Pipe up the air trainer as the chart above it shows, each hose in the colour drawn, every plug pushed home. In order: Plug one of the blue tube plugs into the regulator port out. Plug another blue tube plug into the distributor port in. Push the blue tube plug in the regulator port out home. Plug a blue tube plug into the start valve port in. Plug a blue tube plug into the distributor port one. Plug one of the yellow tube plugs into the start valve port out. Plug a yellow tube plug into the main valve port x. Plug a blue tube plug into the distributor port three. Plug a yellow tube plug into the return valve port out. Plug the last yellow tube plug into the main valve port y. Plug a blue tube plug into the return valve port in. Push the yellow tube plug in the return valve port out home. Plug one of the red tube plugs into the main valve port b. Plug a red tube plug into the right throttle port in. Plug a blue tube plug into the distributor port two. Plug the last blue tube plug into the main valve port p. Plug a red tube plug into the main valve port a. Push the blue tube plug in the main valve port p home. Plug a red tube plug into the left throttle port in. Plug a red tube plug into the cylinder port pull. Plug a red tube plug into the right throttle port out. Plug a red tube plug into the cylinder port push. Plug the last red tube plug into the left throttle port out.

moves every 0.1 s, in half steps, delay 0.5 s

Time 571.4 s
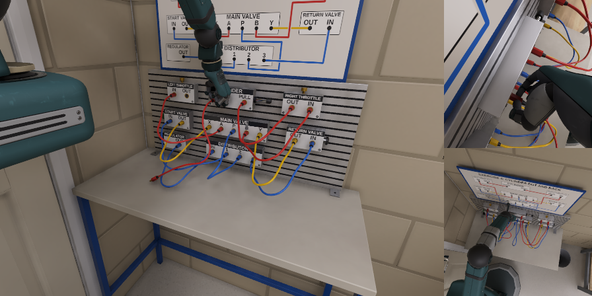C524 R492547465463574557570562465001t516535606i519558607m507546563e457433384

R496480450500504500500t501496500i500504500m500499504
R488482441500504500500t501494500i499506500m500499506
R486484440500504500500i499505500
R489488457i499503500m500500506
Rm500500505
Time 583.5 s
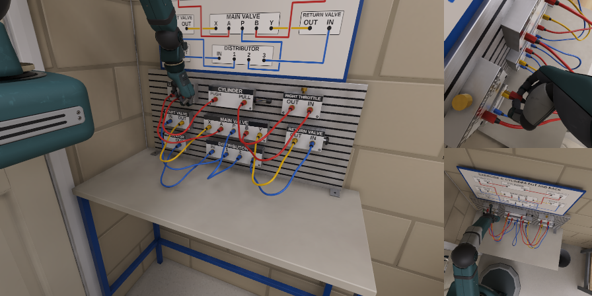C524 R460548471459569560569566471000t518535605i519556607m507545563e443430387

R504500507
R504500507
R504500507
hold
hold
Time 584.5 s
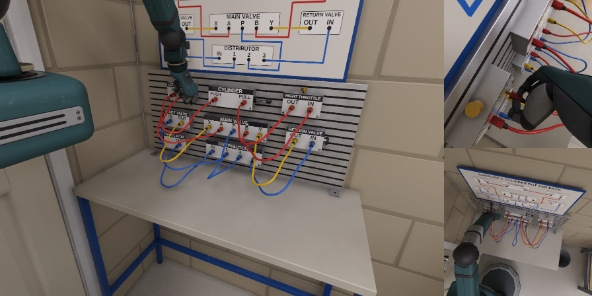C524 R462548475459568561570566473000t518535605i519557607m507545563e444432388

R505498515
R505498515504502499500
R505498517
R506498519502502500500
R506496521t504517492i504481486
R506496521
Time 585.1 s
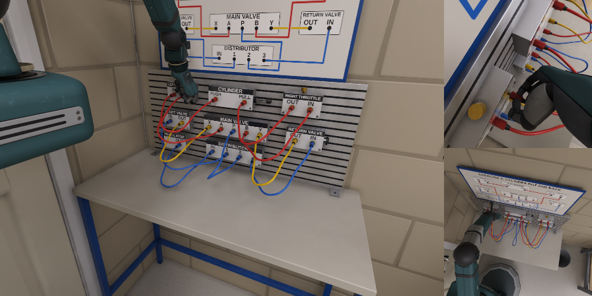C524 R463548477460568562569567472000t518535605i519557607m507545563e444433389

R508496521
Rt504518490i504482488
hold
hold
R505496515
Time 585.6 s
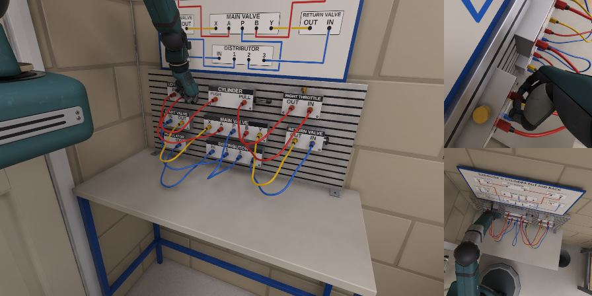C524 R463548478460567563569567472000t516536605i519557607m507545563e444434390

R502496510
R501498506
R500498502
R500498498
R497498496
R497498496
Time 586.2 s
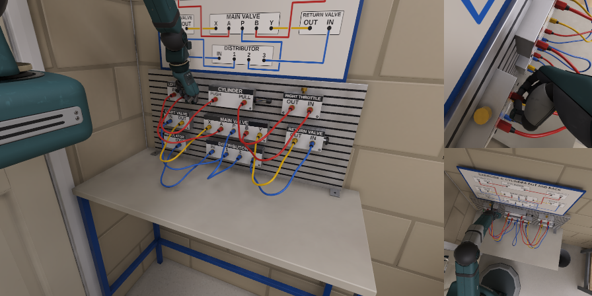C524 R464548478461567563569567472000t515536605i519557607m507545563e444434390

hold
hold
Rt501510495i502490494
R501496496t499500500i500499500
R505490487t500498500i500502500
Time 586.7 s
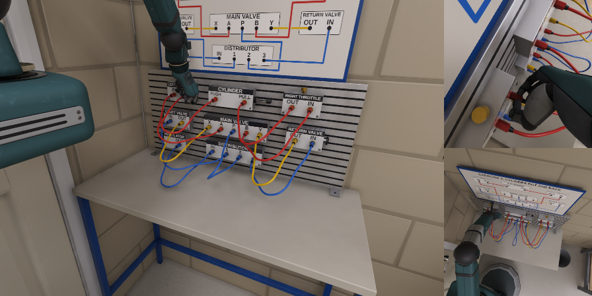C524 R463548478460567563569567473000t517535605i519557608m507545563e444433389

R507482476500502500500t500499500i500500499
R504478458t500498500i500501499
R495480446500502500500t500499499i500500499
R490484439t500494501i499508500m500499504
R488486439t500495500m500499507
R492492461t500496501m500498507
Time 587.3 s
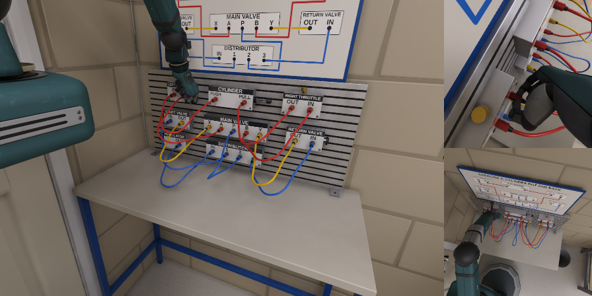C524 R464547477460567563569567473002t517534606i518559609m507545563e444432388

Rm499500506
Rm499500504
R498500502m500501503
R497494496498500500500
R495464487492500502500
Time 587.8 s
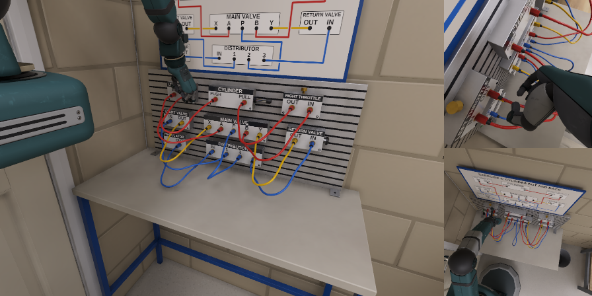C524 R462542462462567564569567472011t517528606i517565608m507543568e443422379

R491438477486498503500m500500501
R484436460487486498500
R477456447493474493500
R474474442498468490500
R474484442500466490500
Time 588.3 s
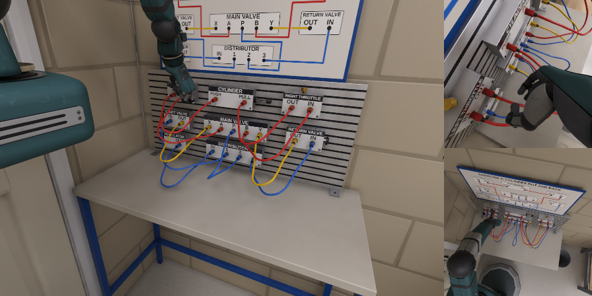C524 R462541461461567563569567471012t517528606i517566608m506544574e442420377

R475488444500464488500
R475490444500464488500
R475490444500466488500
R475490444500466488500
R475490444500466488500
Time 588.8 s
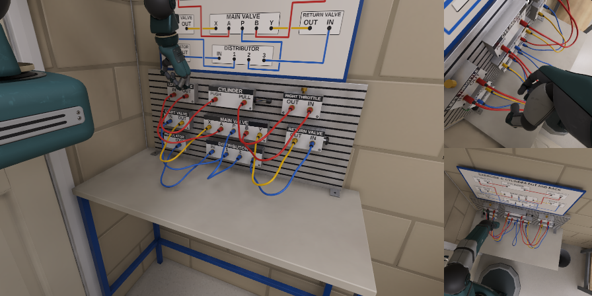C524 R457529449454573551576562480012t517528606i517566608m506543574e438411365

R475490444500466488500
R473490446500466488500
R476492450500468488500
R484494469500478492500
hold
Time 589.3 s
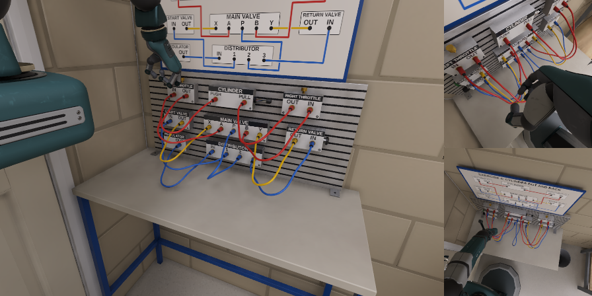C524 R451527435449578537584554503012t517528606i517566608m506543574e435406355

R498500500
hold
hold
hold
hold
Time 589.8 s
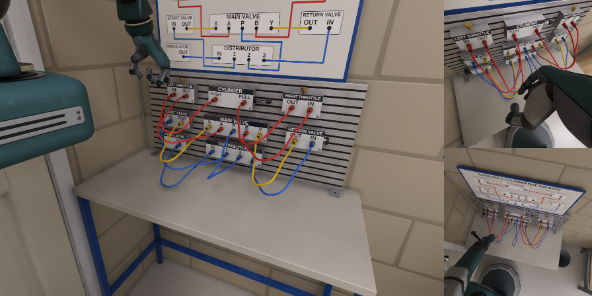C524 R445525421449583523585545527012t517528606i517566608m506543574e431402344

hold
hold
hold
hold
hold
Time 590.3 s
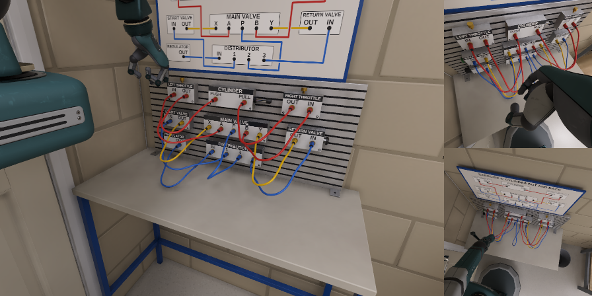C524 R445525421449583523585545528012t517528606i517566608m506543574e431402344

hold
hold
hold
hold
hold
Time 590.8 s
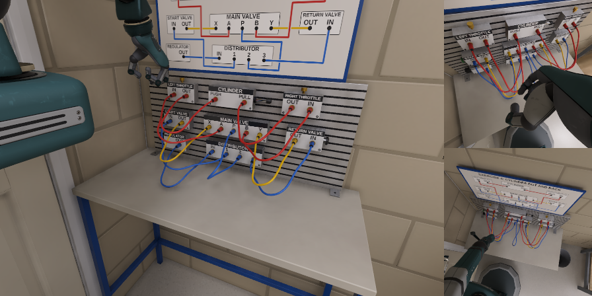C524 R445525421449583523585545527012t517528606i517566608m506543574e431402344

hold
hold
hold
hold
hold
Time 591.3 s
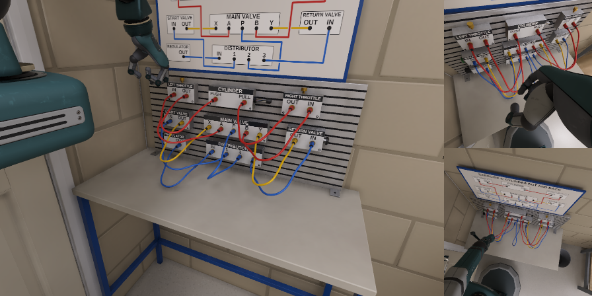C524 R445525421449583523585545527012t517528606i517566608m506543574e431402344

done
